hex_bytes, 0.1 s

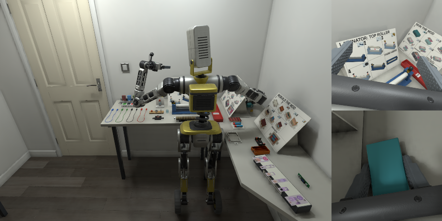R 791 845 1761, -8 75 65, 99 0 12, 53. L -33 394 1605, 69 23 68, 70 4 -72, 110. Base. Camera 868, -2 45 89, 100 4 0

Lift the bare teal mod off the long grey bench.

83E80178C8008008009AF800800800800800800000800800800
